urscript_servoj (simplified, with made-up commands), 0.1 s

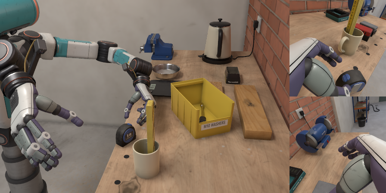R joints 67 82 -32 124 -136 101 -52, 497 -460 300, 77 3 -64, 4 -100 0, 93, tips 15 -10 122, 21 103 119, 4 105 123, -13 105 119, -28 102 98. L joints 74 41 -74 98 -75 42 -154, 526 -24 80, -40 -64 -66, -85 53 0, 50, tips 15 -15 122, 24 -80 123, 7 -80 123, -8 -31 78, -18 -32 70. Torso joints 353. Camera 731 -884 616, -17 87 -46, 99 17 -3
right: servoj([1.1753, 1.4334, -0.5642, 2.1715, -2.3651, 1.7559, -0.9000])
right: rq_move(0)
right: set_thumb([0.015, -0.010, 0.122])
right: set_index([0.021, 0.103, 0.119])
right: set_middle([0.004, 0.105, 0.123])
right: set_ring([-0.013, 0.105, 0.119])
right: set_little([-0.028, 0.102, 0.098])
left: servoj([1.2979, 0.7196, -1.2845, 1.7081, -1.3094, 0.7410, -2.6842])
left: rq_move(117)
left: set_thumb([0.015, -0.015, 0.122])
left: set_index([0.024, -0.080, 0.123])
left: set_middle([0.007, -0.080, 0.123])
left: set_ring([-0.008, -0.031, 0.078])
left: set_little([-0.018, -0.032, 0.070])
set_torso([0.353])

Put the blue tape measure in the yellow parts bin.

right: servoj([1.1739, 1.4382, -0.5633, 2.1740, -2.3625, 1.7534, -0.8976])
left: servoj([1.2940, 0.7166, -1.2917, 1.7165, -1.3240, 0.7297, -2.6723])
left: rq_move(107)
left: set_thumb([0.015, -0.013, 0.122])
left: set_index([0.024, -0.082, 0.123])
left: set_middle([0.007, -0.082, 0.123])
left: set_ring([-0.009, -0.031, 0.077])
